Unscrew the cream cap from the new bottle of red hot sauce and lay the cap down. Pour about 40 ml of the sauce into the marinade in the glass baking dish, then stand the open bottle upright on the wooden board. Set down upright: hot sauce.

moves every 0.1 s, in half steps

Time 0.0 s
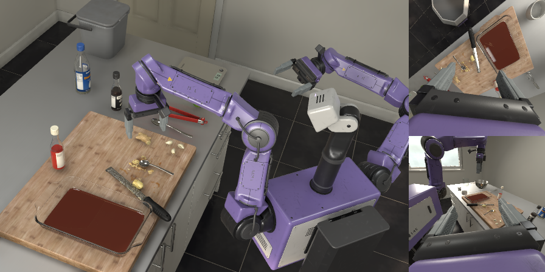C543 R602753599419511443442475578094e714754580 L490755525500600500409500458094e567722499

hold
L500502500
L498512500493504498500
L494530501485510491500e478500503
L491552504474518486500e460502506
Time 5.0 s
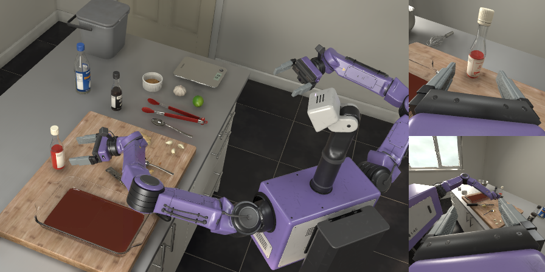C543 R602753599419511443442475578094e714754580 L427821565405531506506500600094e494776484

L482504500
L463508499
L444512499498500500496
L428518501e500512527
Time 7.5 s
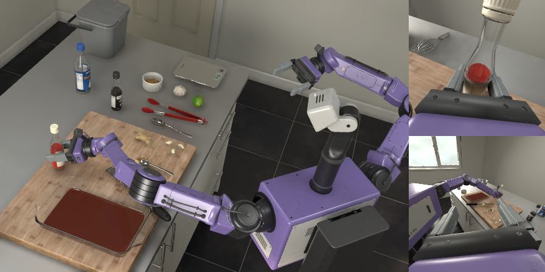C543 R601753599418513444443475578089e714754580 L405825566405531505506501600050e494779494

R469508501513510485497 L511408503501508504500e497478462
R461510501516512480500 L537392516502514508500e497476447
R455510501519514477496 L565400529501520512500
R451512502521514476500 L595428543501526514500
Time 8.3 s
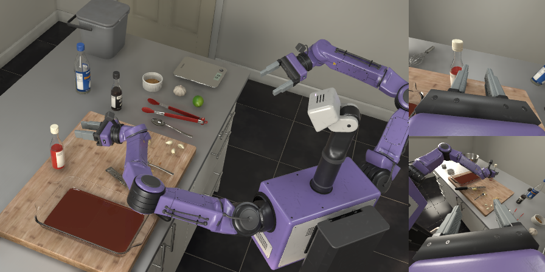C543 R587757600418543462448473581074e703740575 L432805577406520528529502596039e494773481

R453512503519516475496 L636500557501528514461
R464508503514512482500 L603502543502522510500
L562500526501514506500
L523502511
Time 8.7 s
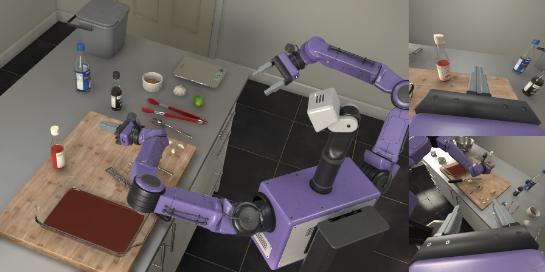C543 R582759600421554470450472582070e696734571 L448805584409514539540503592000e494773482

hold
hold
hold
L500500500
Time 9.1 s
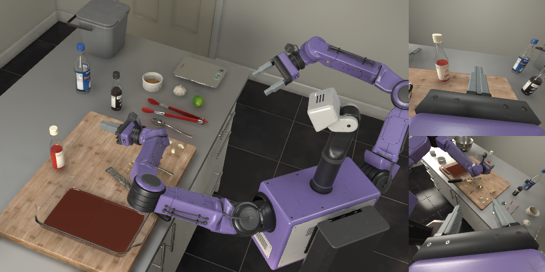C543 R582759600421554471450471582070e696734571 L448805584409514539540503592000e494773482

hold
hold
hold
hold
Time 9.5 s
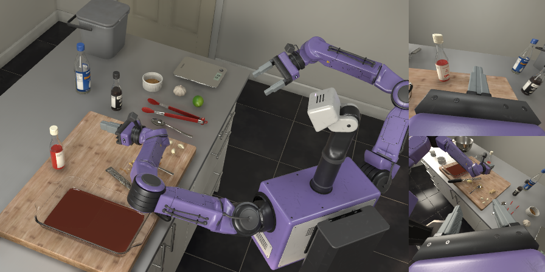C543 R582758600421554471450471582070e696734571 L448805584409514539540503592000e494773482

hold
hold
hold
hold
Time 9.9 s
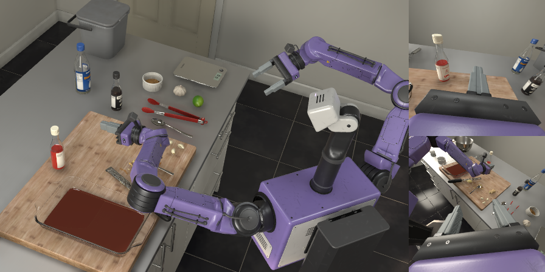C543 R582758600421554471450471582070e696734571 L448805584409514539540503592000e494773482

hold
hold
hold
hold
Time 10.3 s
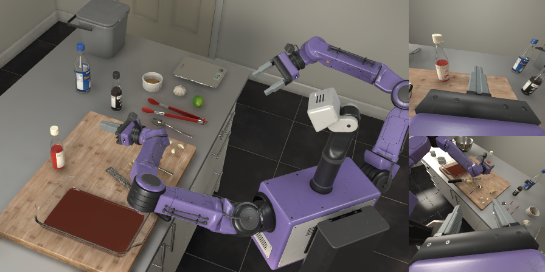C543 R582758600421554471450471582070e696734571 L448805584409514539540503592000e494773482

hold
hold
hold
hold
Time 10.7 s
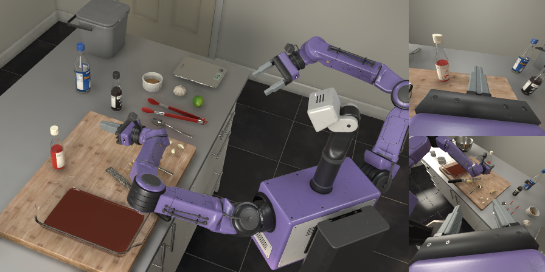C543 R582758600421554471450471582070e696734571 L448805584409514539540503592000e494773482

hold
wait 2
L493504489500496498518
L482512478499490496540
L464524455500482492540
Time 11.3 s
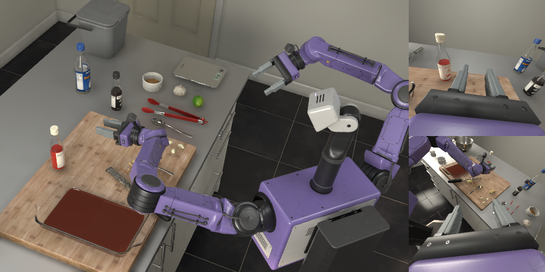C543 R582759600421554471450471582070e696734571 L447806582408515537538503593050e494773482

L447538435499472486540
L430550418500464482540
L421556414499460480515
L420556427500462482500
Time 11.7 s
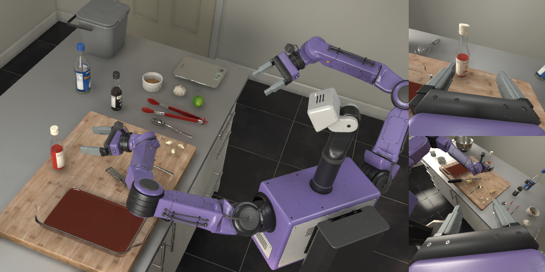C543 R582758600421554471450471582070e696734571 L436814570405525519520500598094e494775480

L427552444498466484500e498512517
L442540467500476490500
L459528483498486492500
hold
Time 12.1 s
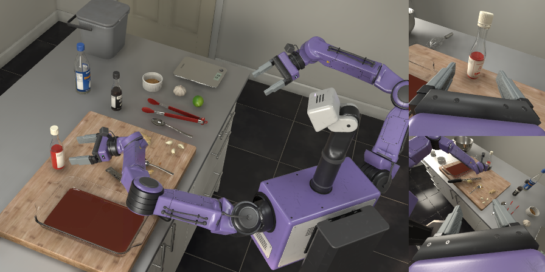C543 R582759600421554471450471582070e696734571 L426821564405531506507500600094e493777482

L491504498500498498500
hold
L500500500
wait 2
L492502500
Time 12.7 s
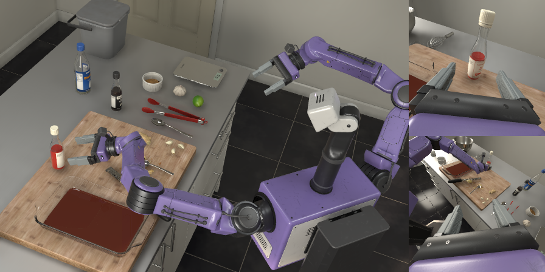C543 R582759600421554471450471582070e696734571 L425821564405531506506500600094e493777483

L484504500
L466510502
L450514504500498500496
L435518504
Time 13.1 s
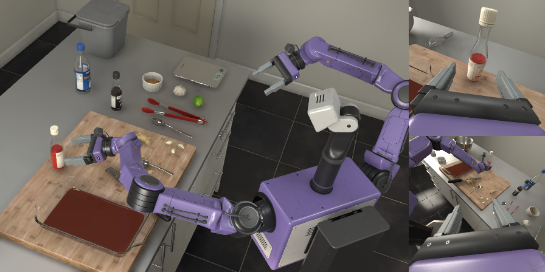C543 R582758600421554471450471582070e696734571 L421822565405531506506500600090e494777485

L429522503500500500491
L431520503
L439518503500500500497
L455512503
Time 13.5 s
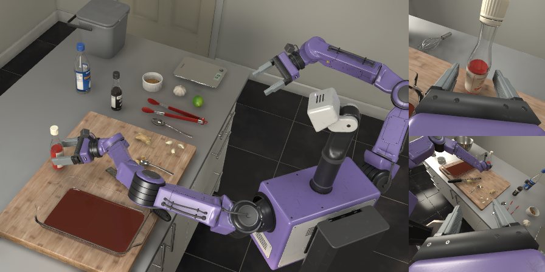C543 R582759600421554471450471582070e696734571 L410826565405531505505500600078e494778491

L469510501
hold
hold
hold
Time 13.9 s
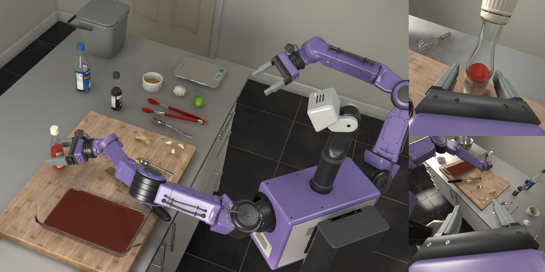C543 R582759600421554471450471582070e696734571 L406827565405531505505500600078e494779494

L500500500502502501460
L500500500502500500460
L500500500500500500460
L500498500500500500460
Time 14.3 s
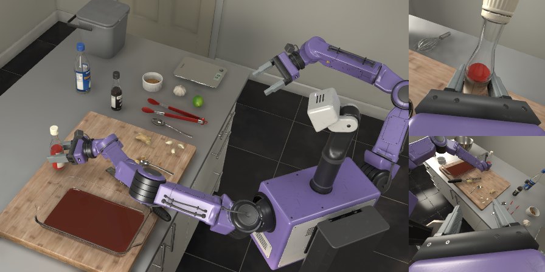C543 R582759600421554471450471582070e696734571 L406827565405531505505500600048e494779494

L500498500500500500490
L500498500500500500490
L500498500500500500490
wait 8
R498500500501500498500 L502484500
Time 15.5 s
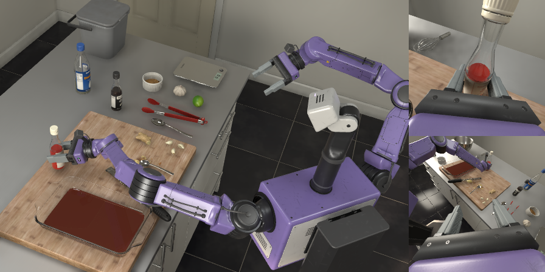C543 R582759600421554471450471582070e696734571 L406827565405531505505500600048e494779494

R496502501503502497497 L502466500e499494486
R490502500505504495500 L504434501500504502500e498484474
R484504500508506492500 L512408505501508504500e497480464
R479504499509508487500 L537394516500514508500e499474453
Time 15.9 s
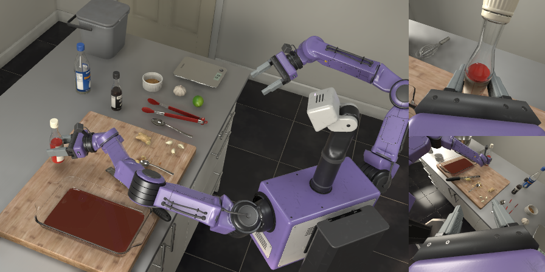C543 R579759601422557474451471582067e694733570 L407817566405530508508500600048e494777490

R475506500511508485500 L565398529501520512500e499478447
R476506502511510485500 L597426542501526514500e498486451
R474506504513510485496 L618456551501528514500e499494461
R474506504513510486500 L631480556501528514500e500496475
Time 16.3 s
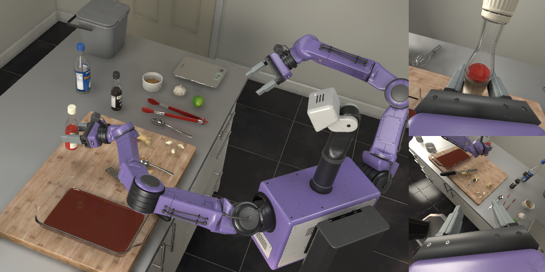C543 R575760601427565481452470583063e687729567 L422806572405523521521500598048e494774482

R474508504513510486494 L638492559499528515500e500500492
R474508502511510487500 L638496559501528514500
R474508502511510485500 L640498560501530514500
R474508502513510485500 L640498560501530514500
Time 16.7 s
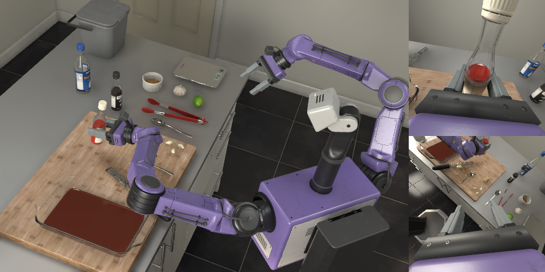C543 R571761602431572490454468583061e681726563 L444805582408516536536502593048e494773481

R476508504513508485497 L640498558501530514500
R476508504513508485500 L640500558499528515500e505490536
R476508504513508485500 L642500558499528515500
R476510504513510485500 L642500560501530514500
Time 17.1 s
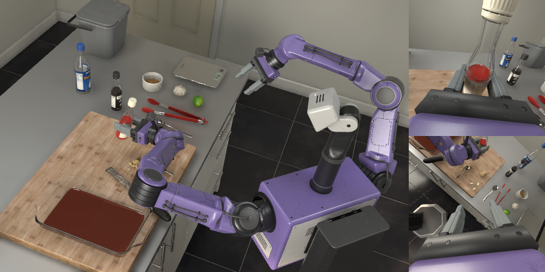C543 R567763602438578498455466583058e673724559 L466804591414508550550506586048e495771486

R474512504513510486497 L642498558501530514500
R476512504511510487500 L642498558501530514500e515490560
R476510504511510487500 L642498558502528516500
R477512506511510485500 L642498558501528514500
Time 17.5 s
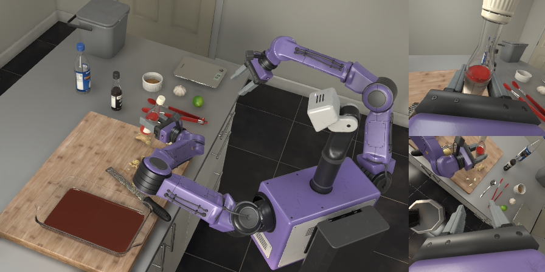C543 R563765603444583506457465583055e665724555 L489804600422501563563510577048e497769496

R477512506513510485497 L642498558501530514500
R477514506513510485500 L641498556499530515500e533490574
R478514503513508486500 L641498556499530515500e535494574
R478514503513508486500 L641498556499528515500e542498580
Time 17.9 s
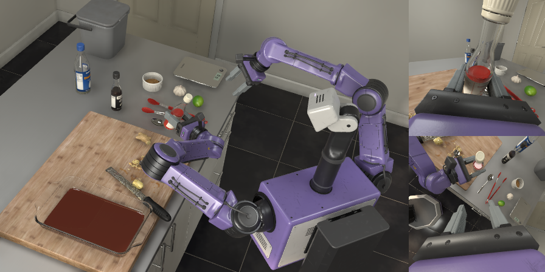C543 R559767604452586515458463583052e657724552 L512804610434495575573515566048e502767508

R481516505511508487500 L639498554501528514500e546498577
R483514506511508487500 L627498549501526512500e546498569
R485512506509508487500e468510497 L611500541500524510500e541498558
R488510503e480508503 L581498529500518508500e531498542
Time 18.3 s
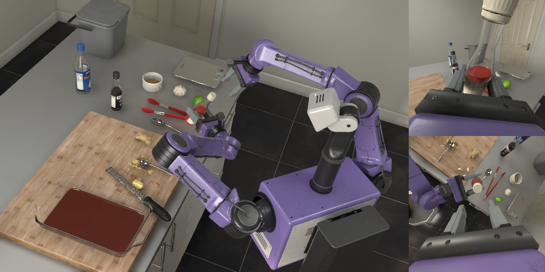C543 R556769605460589522459461582052e651726549 L532804618445491583581520555048e509767520

R492506502505504495500e490506509 L556498519501512506500
L530498511
hold
L504498501
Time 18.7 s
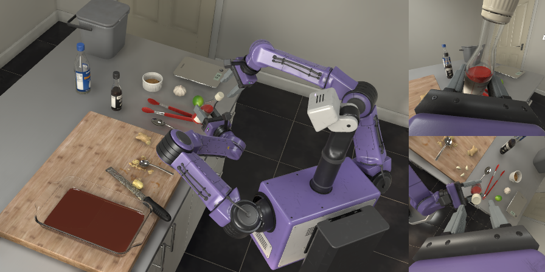C543 R555770605461589524459460582052e649727550 L537804620449490585582521552048e512767524

hold
R500500498
hold
R500502500498502500500
R498506500498504500500
R495514503496510501497
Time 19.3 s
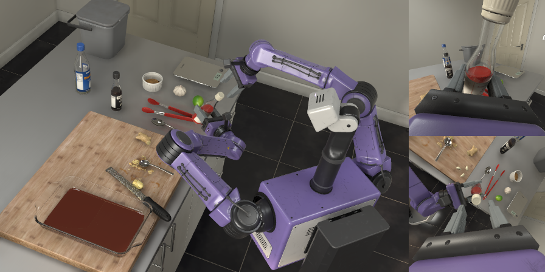C543 R555771605461589524461461583052e649727550 L537804620449490585582521552048e512767524

R489524505493518504500
R485534508489524507497
R483542508488528509500
R484544510487528507500
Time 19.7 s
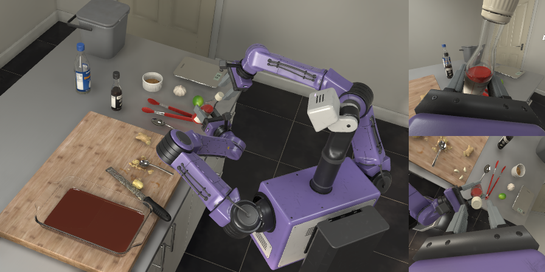C543 R553776607461589524473465590045e646728550 L537804620449490585582521552048e512767524

R484540510489528507500
R487532507491522506500
R491522504493516506500
R494512501497510503500
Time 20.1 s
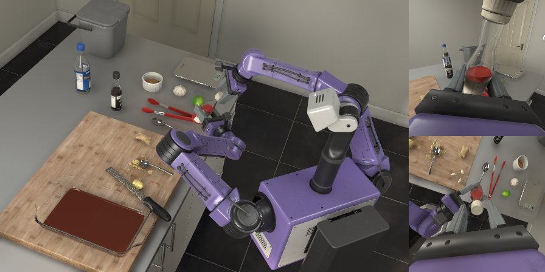C543 R550781608461589524485469594045e643730550 L537804620449490585582521552048e512767524

hold
hold
hold
R502500500500500500460
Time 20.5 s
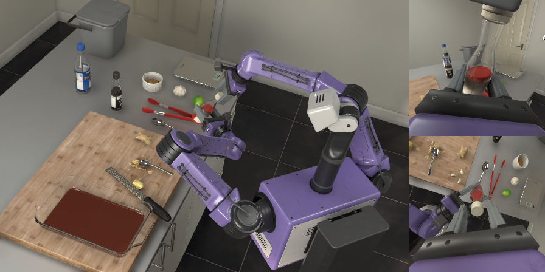C543 R550782608462589524487469594045e643730550 L537804620449490585582521552048e512767524

R502498500500500500460
R502498500500500500464
hold
hold
R500500500
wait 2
R502498500509480496500
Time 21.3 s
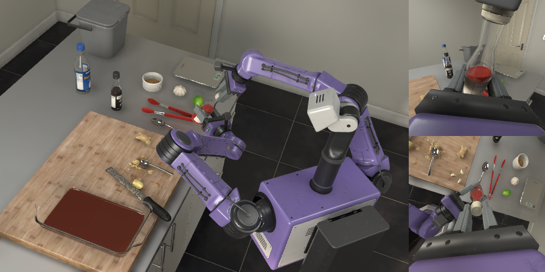C543 R550782608462589524487469594026e643730550 L537804620449490585582521552048e512767524

R502498500520456489500
R502500500534422479500e522502540 L502498500500502500500
R502500500544394471500
R502500500551378465500 L502500501
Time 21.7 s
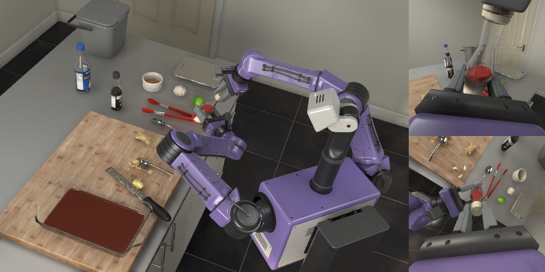C543 R550782608461589524456459580026e645730554 L537804619447489584582520554048e513768524

R502498500553372464500e523512552
R501498498553374464500
R501498498553376466500
R502500500553376466500
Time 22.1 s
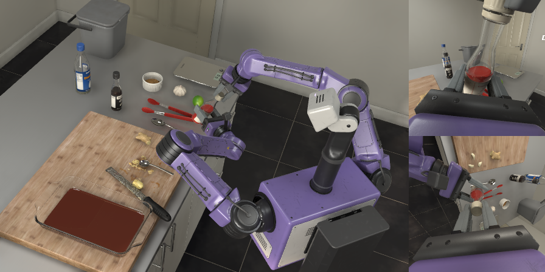C543 R550782608462589524411457516026e649732562 L537804620449490585583521552048e512767523

R502500500553374464500e515518546
R502500500553374464500
R502500500553376464500
R502500500553376464500
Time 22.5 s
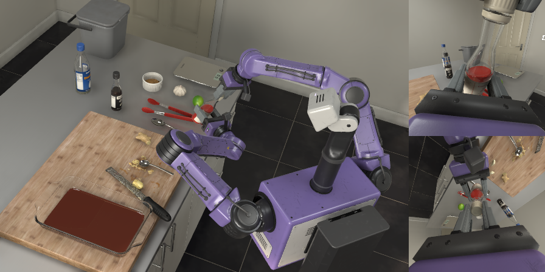C543 R550782608462589524420481444026e651735569 L537804620449490585583521552048e512767523

R502498500553376464500
R502498500553376464500
R502498500553376464500
R502500500555376464500
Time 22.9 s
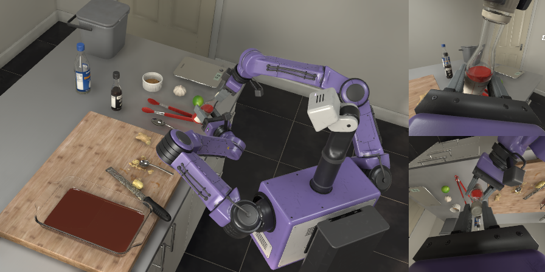C543 R550781608462589524475515404026e653738574 L537804620449490585583521552048e512767523

R502500500555374464500e504530534
R502500500555374464500
R502500500553376464500
R502500500553376466500
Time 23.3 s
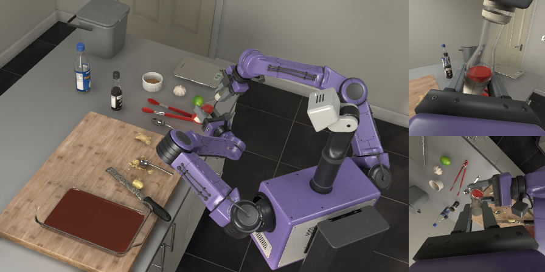C543 R550781608462589524546541421026e654743580 L537804620449489585583521552048e512767523

R502498500553376466500e499532529
R501500498555376466500
R501500498555376466500
R502500500555376466500e496532524
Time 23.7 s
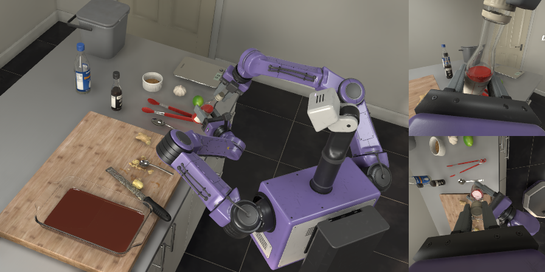C543 R551781608461589524589543484026e654748584 L537804620449489585583521552048e512767523

R502500500553378466500
R502500500548390468500
R502498500539408474500
R501494498527440483500
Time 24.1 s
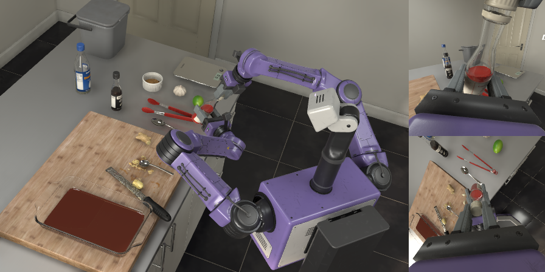C543 R551781608462589524584522550026e653752587 L537804620449489585583522552048e512767523

R503490495515468492500
R503492497505488497500
hold
R502498500
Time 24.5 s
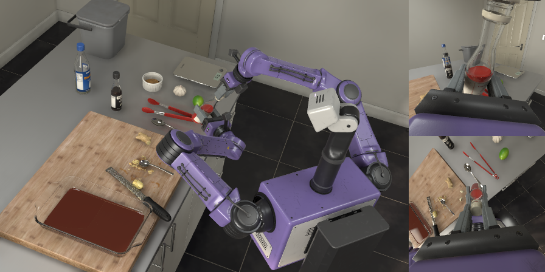C543 R551780608462589524576516563026e653752587 L537804620449490585583521552048e512767523

hold
hold
R505488495e502500501 L500502500
R514472490e508494500 L498506500
R530450480 L495512503
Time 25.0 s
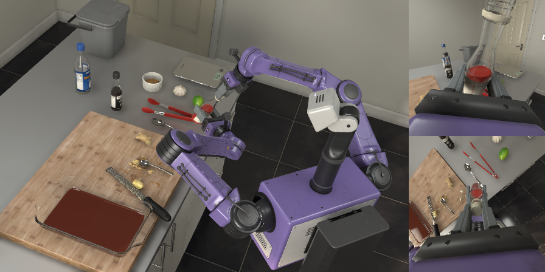C543 R552779607462589524576516563026e653752587 L537805620449490585583521552048e512767523

R547438472500498498500 L490514502
R557452465500496498500 L484510496503496495500
R561480464501494496500 L473504484506492490500
R560506467501494494500 L449496467511482479500
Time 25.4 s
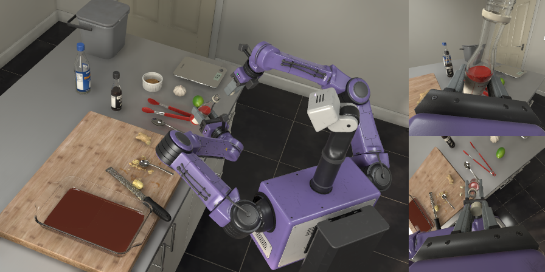C543 R560771602462589524575515564026e660748587 L535807619447490584582519554048e512769523

R553522471500494492500 L423494453515474470500e459524459
R542534477498494492500 L400492438521466458500e449532444
R529548483499492494500 L387492427523462453500e447534435
R511564495501492494500 L382492422525460451500e449532428
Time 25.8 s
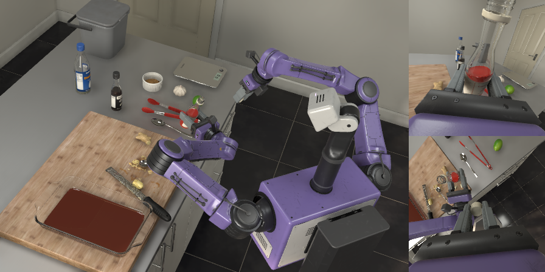C543 R567775599464591523574512567026e668748588 L521806611433494574574497567048e505773516

R495576505500490492500 L381494420527458450500
R476592518500490490500e473544523 L383494419527458450500
R459606527500486490500e457554525 L383496418526458448500
R447618534500486490500e444564524 L384498415526458448500
